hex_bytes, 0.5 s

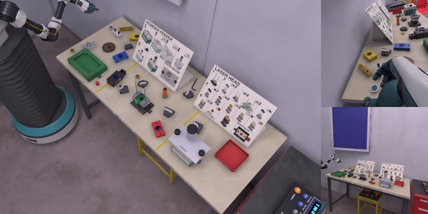R -479 1333 1747, 62 66 43, 57 -1 -82, 25, tips 15 19 125, 15 75 126, 6 43 74, -10 40 66, -21 39 59. Base. Camera 1503, 0 84 55, 100 0 0

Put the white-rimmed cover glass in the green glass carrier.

59F9D6A5D5CB735A39AE3800800800800800800800800800800800800800800800800800800
